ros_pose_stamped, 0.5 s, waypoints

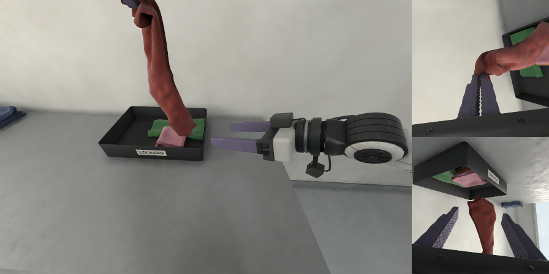R 439 -19 262, 43 80 -42, -84 52 15, 85. L 494 178 533, 82 -9 -57, -56 9 -82, 4. Base. Head 6 43. Camera 153 8 514, 73 7 -68, 10 -100 0
right_pose: {position: {x: 0.4392, y: -0.0187, z: 0.2617}, orientation: {x: -0.373, y: 0.755, z: 0.314, w: 0.439}}
right_gripper: {position: 0.0852}
left_pose: {position: {x: 0.4938, y: 0.1778, z: 0.5328}, orientation: {x: -0.583, y: 0.667, z: -0.340, w: 0.316}}
left_gripper: {position: 0.0045}
base: {forward: 0.0000, left: 0.0000, turn_left: 0.000}
head: {pan: 0.099, tilt: 0.750}

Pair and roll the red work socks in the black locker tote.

right_pose: {position: {x: 0.4327, y: -0.0128, z: 0.2632}, orientation: {x: -0.428, y: 0.717, z: 0.288, w: 0.470}}
left_pose: {position: {x: 0.4921, y: 0.1719, z: 0.5330}, orientation: {x: -0.579, y: 0.671, z: -0.338, w: 0.316}}
left_gripper: {position: 0.0000}
head: {pan: 0.101, tilt: 0.749}
